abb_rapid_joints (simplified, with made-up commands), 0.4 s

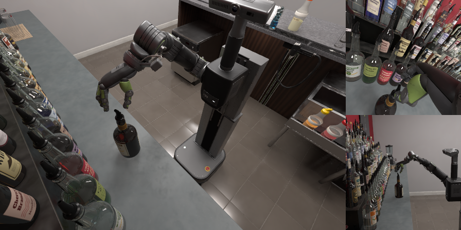R joints 134 13 82 49 89 86 -114, 608 -34 276, 23 20 -95, 87 -47 11, 39, tips 16 22 113, 25 77 114, 7 78 114, -11 79 111, -28 79 98. Torso joints 791. Camera 723 324 650, -45 -45 -77, -73 68 3
MoveAbsJ [133.7,13.2,81.5,48.8,88.7,86.0,-113.6], v10, fine, tool0;
g_MoveTo 39.4;
Set_thumb [16.2,22.2,113.0];
Set_index [24.8,77.3,113.9];
Set_middle [6.6,78.4,114.1];
Set_ring [-11.3,78.5,111.3];
Set_little [-28.1,79.4,98.1];
Set_torso [791.4];

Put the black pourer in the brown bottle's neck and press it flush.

MoveAbsJ [132.1,19.4,80.1,61.3,87.3,83.1,-106.9], v150, fine, tool0;
g_MoveTo 40.2;
Set_thumb [16.3,21.7,112.9];
Set_index [24.7,77.6,113.9];
Set_middle [6.5,78.8,114.1];
Set_ring [-11.3,78.3,111.3];
Set_little [-28.0,79.4,98.3];
